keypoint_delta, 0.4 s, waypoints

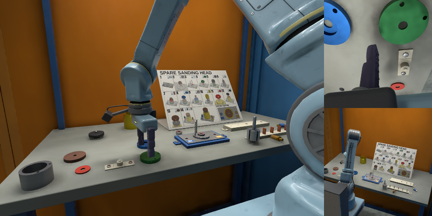R -63 187 463, 0 100 1, 43 0 -90, 72. Camera 229, 0 18 98, 100 1 0

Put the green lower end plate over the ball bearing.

R514528502499500499500500499
